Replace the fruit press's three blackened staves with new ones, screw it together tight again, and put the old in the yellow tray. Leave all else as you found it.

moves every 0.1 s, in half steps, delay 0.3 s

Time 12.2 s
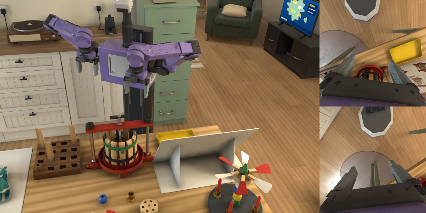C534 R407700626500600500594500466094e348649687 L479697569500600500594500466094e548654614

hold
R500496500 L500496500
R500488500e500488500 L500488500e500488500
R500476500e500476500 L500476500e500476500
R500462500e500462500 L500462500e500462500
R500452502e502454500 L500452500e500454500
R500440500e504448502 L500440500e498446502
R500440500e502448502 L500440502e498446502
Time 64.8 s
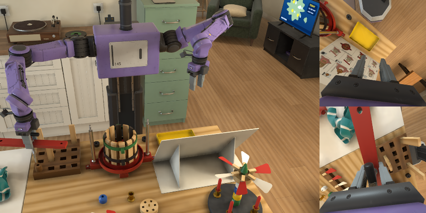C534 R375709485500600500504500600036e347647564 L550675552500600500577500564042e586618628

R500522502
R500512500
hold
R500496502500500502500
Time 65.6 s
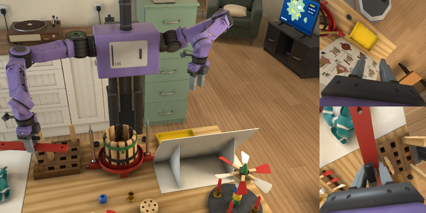C534 R375714485500600500505500600036e347648564 L550675552500600500577500564042e586618628

R500532502
R500544502
R500546502
R500544502
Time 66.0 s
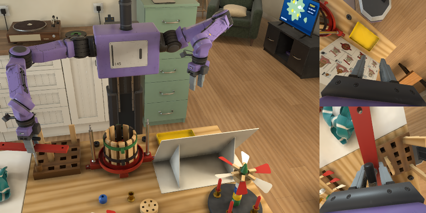C534 R375717485500600500505500600036e347649563 L550675552500600500577500564042e586618628

R500538502
R500522502
R500508502
hold
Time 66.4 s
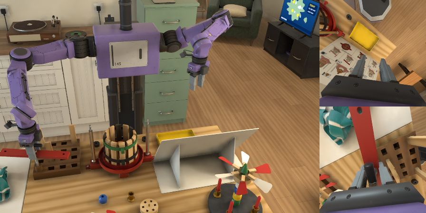C534 R375725485500600500505500600036e348650563 L550675552500600500577500564042e586618628

hold
R500498502500500500516
hold
hold
hold
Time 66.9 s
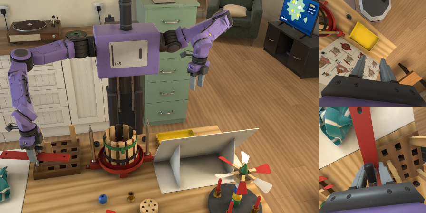C534 R375728485500600500505500600036e349651562 L550675552500600500577500564042e586618628

R500498500 L494502499500506500500
R500474500 L464510500498538500500
R500446500 L430520501498574500500
R500426500 L403526501496602500500e491502453
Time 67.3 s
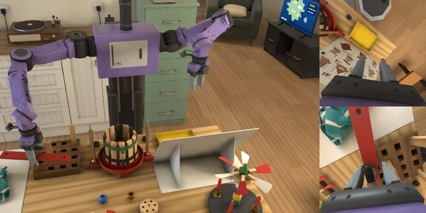C534 R375727485500600500505500600052e349651562 L550675552500600500577500564042e586618628

R500424502 L394528500496614498497e486504438
R501424506e493488509 L390530497496618498500e481506430
R503424512e491490513 L392530495498618498500e473506425
R511416535 L392532493498618498500e468508420
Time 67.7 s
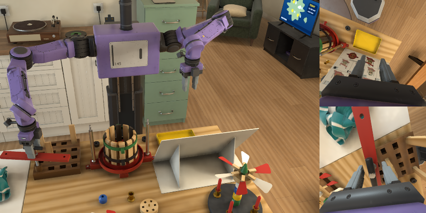C534 R375720485500600499505501600052e348649563 L540678552500600499595500531042e585618623

R520404560 L392530491498618498500e462512418
R526396585 L393530488496618496500e454518413
R529396595 L393530486496618496500e448524413
R529402593 L395532482496618496500e442532412
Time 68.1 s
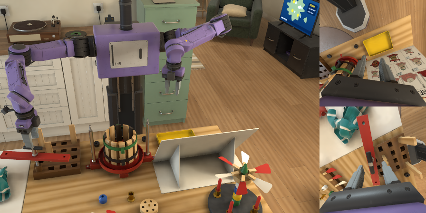C534 R376703489500600499505501600052e344646568 L517685551501600497586497450039e579619605

R528410587 L396532476499618494497e438538414
R523430571 L398532470499618494500e432544417
R517448554 L399532464499618494500e425552420
R511470531 L400532458497618494500e423558428
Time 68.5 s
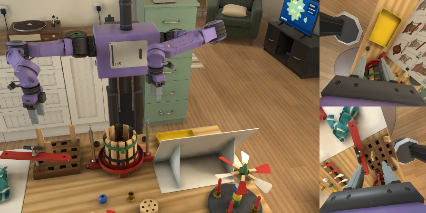C534 R381684505500600499505502600052e339645578 L498690548502600495529495404037e568624589

L400534452497618492500e416564434
L403538448497618492500e411572441
R500502500502500500500 L405542446497616490500e410574451
L414550451497606492500e419572464
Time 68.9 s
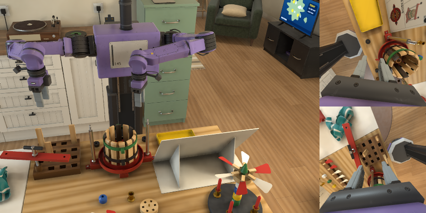C534 R384675514500600499505501600052e337645580 L482696543502600494464495407036e558631578

L429556461497588492500e430568475
L456558474498556496500e453558485
L479560486498528498500e477548492
L497558494e496536500
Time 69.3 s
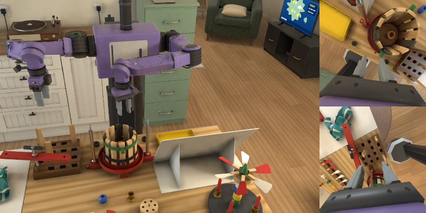C534 R384675514500600500505500600052e338645580 L464703534503600491411498454036e541644568

L500552500e498532500
L502534500
hold
hold
